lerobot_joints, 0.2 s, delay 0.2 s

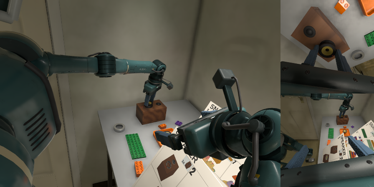R joints 52 45 -25 110 -68 84 -46, 418 -121 412, -1 85 -52, 98 12 17, 110. L joints 74 23 -61 9 -122 83 -68, 589 456 113, -10 12 -99, -80 -60 1, 46. Torso joints 437. Base. Camera 198 -415 672, 32 82 -47, 94 -33 6
{"right_j1.pos": 52.4, "right_j2.pos": 45.2, "right_j3.pos": -24.9, "right_j4.pos": 109.8, "right_j5.pos": -67.6, "right_j6.pos": 84.3, "right_j7.pos": -45.6, "right_grip.pos": 100, "left_j1.pos": 74.4, "left_j2.pos": 23.2, "left_j3.pos": -61.2, "left_j4.pos": 9.0, "left_j5.pos": -122.4, "left_j6.pos": 83.3, "left_j7.pos": -67.7, "left_grip.pos": 41, "t1.pos": 436.7, "forward.pos": 0.0, "left.pos": 0.0, "turn_left.pos": 0.0}

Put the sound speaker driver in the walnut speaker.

{"right_j1.pos": 52.5, "right_j2.pos": 45.1, "right_j3.pos": -25.0, "right_j4.pos": 109.7, "right_j5.pos": -67.6, "right_j6.pos": 84.4, "right_j7.pos": -45.6, "right_grip.pos": 100, "left_j1.pos": 74.1, "left_j2.pos": 22.6, "left_j3.pos": -61.2, "left_j4.pos": 7.8, "left_j5.pos": -122.3, "left_j6.pos": 82.5, "left_j7.pos": -68.0, "left_grip.pos": 32, "t1.pos": 436.3, "forward.pos": 0.0, "left.pos": -0.1, "turn_left.pos": 0.0}
